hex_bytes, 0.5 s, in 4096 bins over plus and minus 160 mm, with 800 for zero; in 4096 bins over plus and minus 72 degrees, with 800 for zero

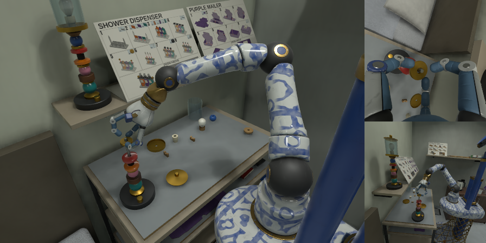R -217 446 606, -64 75 -13, -51 -29 81, 37, tips 0 -32 133, 16 10 129, -25 15 132. Base. Camera 734, -3 54 84, 100 5 0

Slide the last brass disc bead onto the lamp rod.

6AD7599E28DA663803D87800800800800800800800800800800800800
